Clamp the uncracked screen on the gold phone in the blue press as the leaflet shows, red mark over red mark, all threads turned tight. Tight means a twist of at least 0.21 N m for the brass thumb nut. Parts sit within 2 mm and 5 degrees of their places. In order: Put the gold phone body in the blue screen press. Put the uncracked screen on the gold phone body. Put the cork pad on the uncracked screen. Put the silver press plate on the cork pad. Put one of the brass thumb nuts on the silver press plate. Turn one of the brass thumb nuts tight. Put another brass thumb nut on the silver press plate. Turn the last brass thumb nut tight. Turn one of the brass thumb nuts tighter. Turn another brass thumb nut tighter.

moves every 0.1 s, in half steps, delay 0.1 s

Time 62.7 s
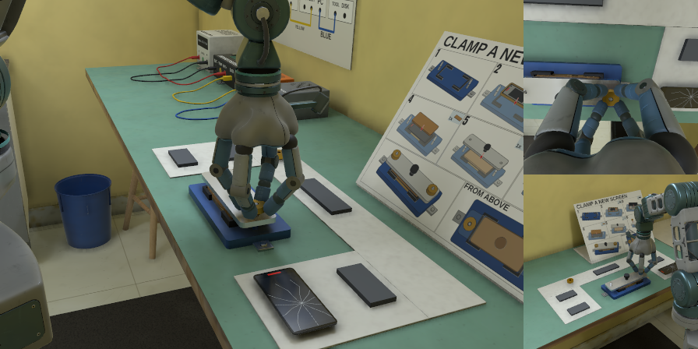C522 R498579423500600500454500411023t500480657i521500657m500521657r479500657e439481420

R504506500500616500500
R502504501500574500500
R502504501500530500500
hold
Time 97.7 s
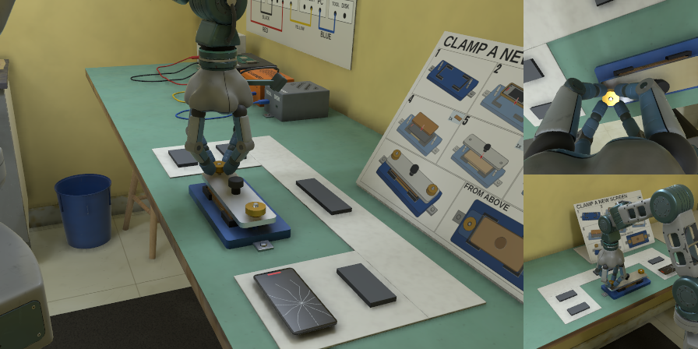C522 R483579461500600500434500425024t500478657i522500657m500521657r479500657e431481432

R502504501500500500500t500508497m501486493
hold
hold
R504504502500498500500t500504498i493500497m501493497r507500497
Rt500500499i499500500m500501500r499500500
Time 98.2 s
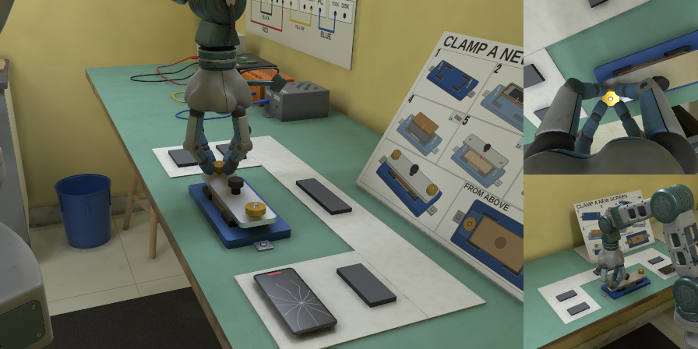C522 R483579461500600500432500426024t500478657i522500657m500521657r479500657e431481432

R504504502500496500500t500498500i502500500m500502500r498500500
R504504502500488500500t500498500i503500500m500502500r498500500
R501504503500448500500i502500500
R503502503499404502500
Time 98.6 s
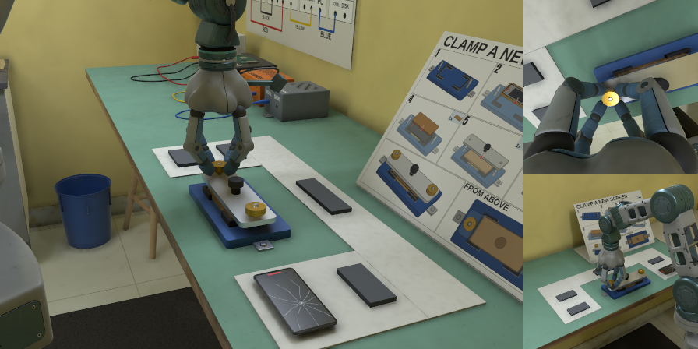C522 R483579461500600500436500424028t500476657i524500657m500523657r476500657e431481432

R503502503499382502500m500501500r499500500
R503504503500378500500t500499500i501500500m500502500r498500500e468490483
R501504503500376500500
R501502503500376500500i501500500
